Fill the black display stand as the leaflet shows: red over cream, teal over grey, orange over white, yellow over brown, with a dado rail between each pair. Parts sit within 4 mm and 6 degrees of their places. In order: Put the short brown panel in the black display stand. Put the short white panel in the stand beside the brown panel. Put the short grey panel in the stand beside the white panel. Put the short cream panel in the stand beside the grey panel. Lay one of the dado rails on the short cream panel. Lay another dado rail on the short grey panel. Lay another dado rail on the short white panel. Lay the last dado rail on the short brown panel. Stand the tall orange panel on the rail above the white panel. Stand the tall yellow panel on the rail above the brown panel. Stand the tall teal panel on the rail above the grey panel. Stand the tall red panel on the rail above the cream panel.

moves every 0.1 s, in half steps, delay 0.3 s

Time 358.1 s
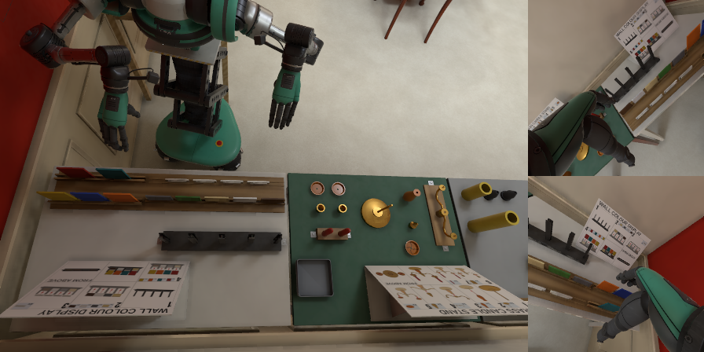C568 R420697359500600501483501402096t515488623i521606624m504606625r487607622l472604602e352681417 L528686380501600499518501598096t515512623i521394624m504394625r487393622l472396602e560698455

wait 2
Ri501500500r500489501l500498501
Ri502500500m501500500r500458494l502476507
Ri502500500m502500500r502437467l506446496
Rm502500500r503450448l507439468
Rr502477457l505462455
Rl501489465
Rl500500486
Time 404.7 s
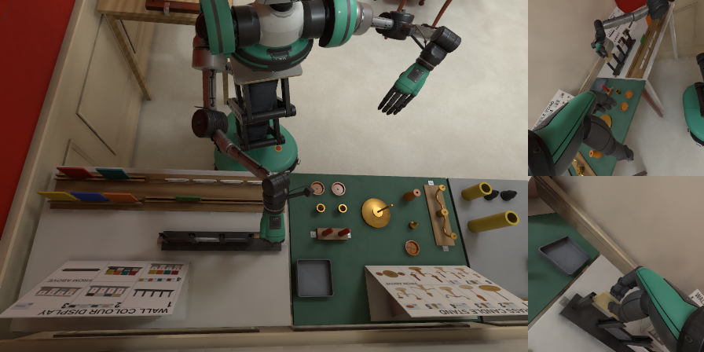C568 R532729288495600494511495401001t515536624i523553625m507551626r490543556l478542551e476707375 L629692401500600500563500578090t515506625i521401625m504401625r488400622l472400605e650691487

R500552500e493514508
R500562500
R498566499
R500566500
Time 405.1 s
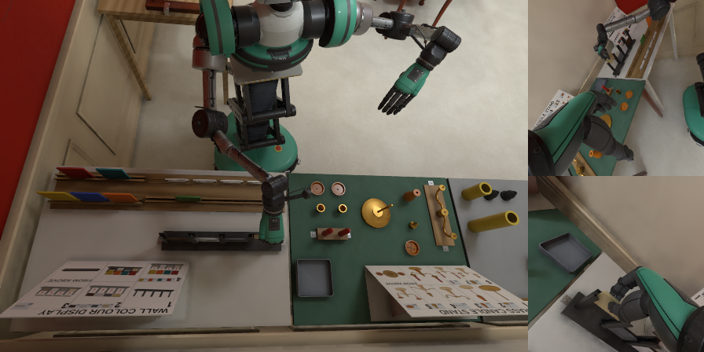C568 R533736288495600494511495401001t515536624i523553625m507551626r490543556l478542551e476709376 L629692402500600500563500578090t515506625i521401625m504401625r488400622l472400605e650691487

R500560500
R500552500
R498538499
R498524499
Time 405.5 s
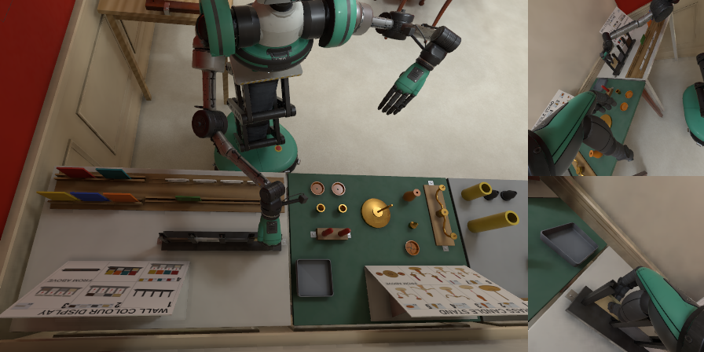C568 R532750288495600495511495401001t515536624i523553625m507551626r490543556l478542551e475713378 L629692402500600500563500578090t515506625i521401625m504401625r488400622l472400605e650691487

Rt499517494i499494498m499491495
R500504500
hold
hold
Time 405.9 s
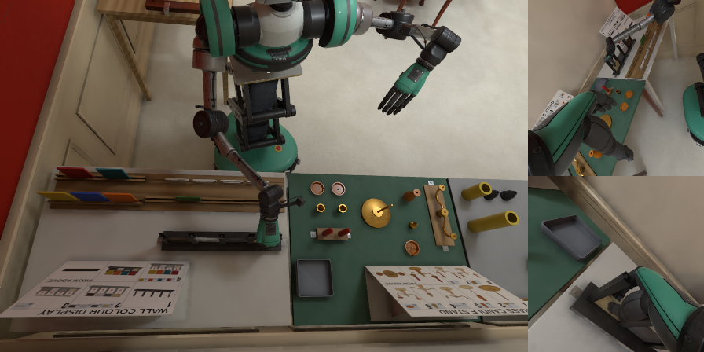C568 R532756288495600494511495401001t515536624i523553625m507551626r490543556l478542551e476715380 L629692402500600499563500578090t515506625i521401625m504401625r488400622l472400605e650691487

R500502500t500509497i499497499m499495498
Rt500501500i499500500m499500500
Rt500499500i500501500m500501500
Rt500499500i500502500m500502500
R500500500t500498500i501502500m501502500
Rt500498500i500503500m500503500
Rt500492499i500509500m500512499r500498503l501498502
R500494500t500487500i500514500m499514499r500499503l500499503
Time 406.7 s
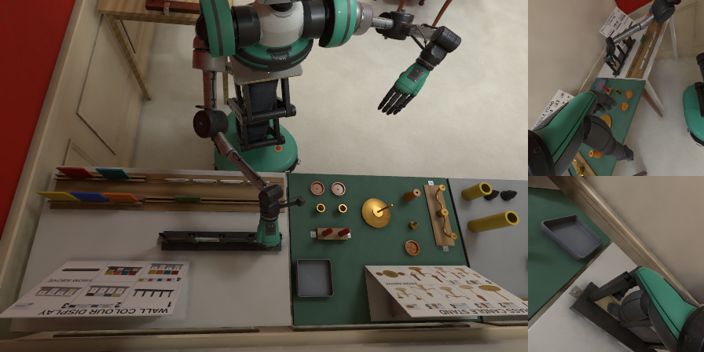C568 R532757288495600494511495401005t515534625i524554625m507553626r490543556l478542551e476715380 L629692402500600500563500578090t515506625i521401625m504401625r488400622l472400605e650691487

R500472500t500489500i500514501m499515500r500498506l501498505
R499444502t500495500r500499504l500499504
R500412500
R499394504i500501500r500500502l500500502
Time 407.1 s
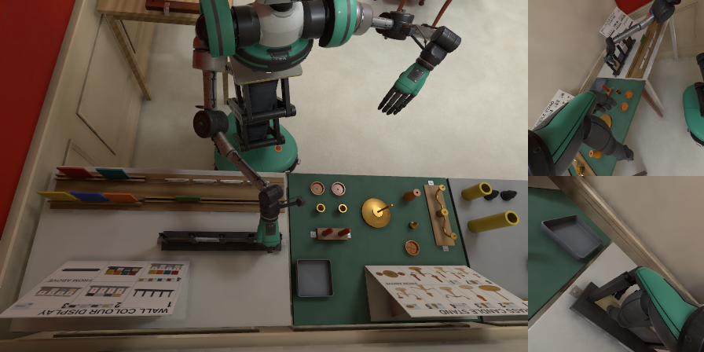C568 R533756288495600494511495401021t515527624i524563625m507563625r490542558l478541553e476715380 L629692401500600500563500578090t515506625i521401625m504401625r488400622l472400605e650691487

R497400525500502500500r500500502
R496428550r500500502l501500502e475496499
R492486583503504499500r500500502
R488540606505506498500
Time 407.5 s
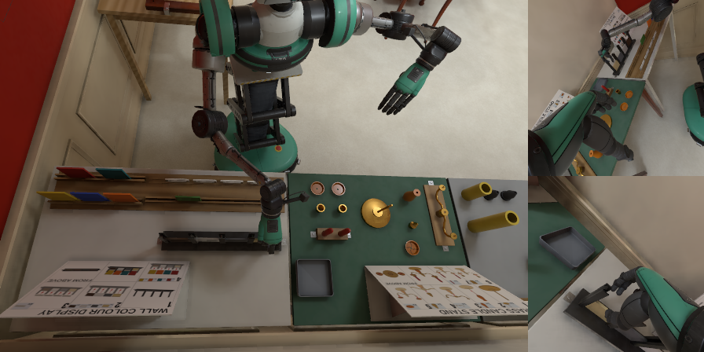C568 R532741288495600494511495401035t515521624i524572626m506572626r490541562l478540557e475712377 L629692401500600500563500578090t515506625i521401625m504401625r488400622l472400605e650691487

R485572618506506496500l500500501
R487574619505506498500r500499501
R488574622505504498500
R488574622505504498500e449544566
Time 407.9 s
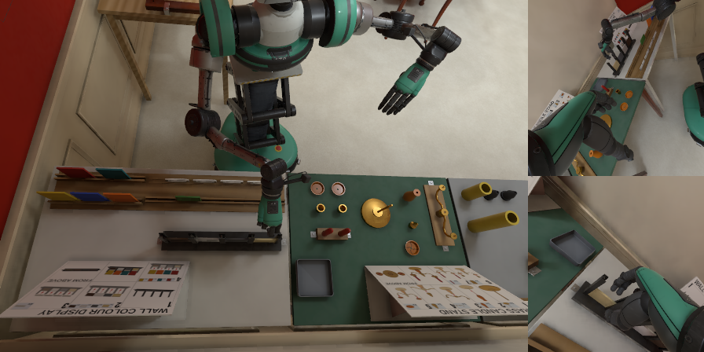C568 R531735303496600495508495400035t515521624i524572626m506572626r490541565l479539559e468717381 L629692402500600500563500578090t515506625i521401625m504401625r488400622l472400605e650691487

R488572617505504498500e450536564
R489568609505506498500e458528561
R493554587505504498500
R496538562
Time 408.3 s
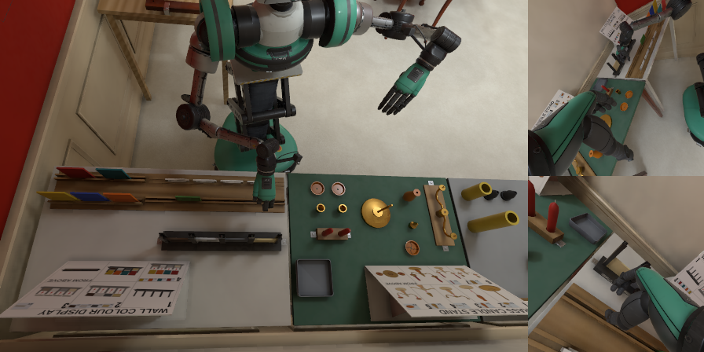C568 R528750328499600497505497400035t515521624i524572626m506572626r490540566l478539560e457728395 L629692401500600500563500578090t515506625i521401625m504401625r488400622l472400605e650691487

R498522533
R499508513502502501500
R500502500
hold
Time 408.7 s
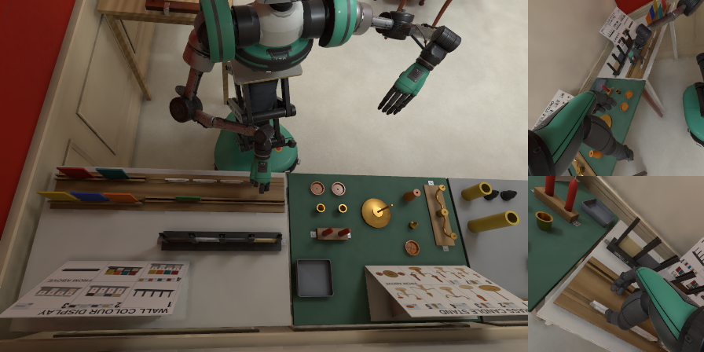C568 R527760346500600499502499400035t515521624i524572626m506572626r490540566l478539560e450732405 L628692402500600499563500578090t515506625i521401625m504401625r488400622l472400605e650691487

hold
Re508510514
Re519522529
Re520522531
